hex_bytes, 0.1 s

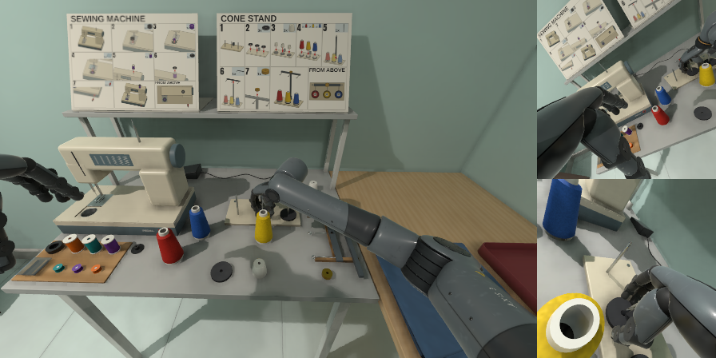R -20 498 539, 1 100 -1, -69 1 73, 45, tips 16 15 123, 26 76 125, 6 76 125, -14 43 57. L -315 210 204, 4 100 6, 13 5 -99, 96, tips 17 13 122, 29 -106 123, 6 -107 125, -18 -107 121. Base. Head -3 34. Camera 528, 0 56 83, 100 0 0

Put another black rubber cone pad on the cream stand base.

800800800800800800AE9800800800800800800800800800800800800800800800800800800000800800800800800800800800800800800800800800800800800
